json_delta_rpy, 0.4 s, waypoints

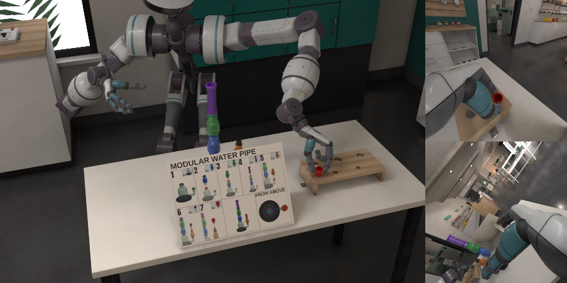R 674 -65 1070, 14 98 -11, 98 -16 -13, 119, tips 21 -14 152, 30 130 154, 6 130 155. L 808 680 858, 54 3 -84, 5 -100 0, 11, tips 21 -36 153, 23 -80 155, 8 -54 85. Base. Camera 2367 525 1979, -83 -14 -54, -14 99 -4

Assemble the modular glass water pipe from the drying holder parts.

{"right": {"rotation": {"roll": 0.1, "pitch": 0.1, "yaw": 0.0}, "thumb": {"thumb_x": -0.1, "thumb_y": 0.1, "thumb_z": 0.0}, "index": {"index_x": 0.0, "index_y": -0.1, "index_z": 0.0}, "middle": {"middle_x": -0.1, "middle_y": 0.0, "middle_z": 0.0}}, "left": {"position": {"x": -1.5, "y": -2.3, "z": 33.9}, "rotation": {"roll": 0.0, "pitch": 0.0, "yaw": -0.5}, "grip": 0.00, "thumb": {"thumb_x": 0.9, "thumb_y": -8.8, "thumb_z": -2.0}, "index": {"index_x": 1.7, "index_y": 8.8, "index_z": -2.1}, "middle": {"middle_x": 0.0, "middle_y": 0.0, "middle_z": -4.0}}, "base": {"forward": 0.2, "left": 0.0, "turn_left": 0.0}}
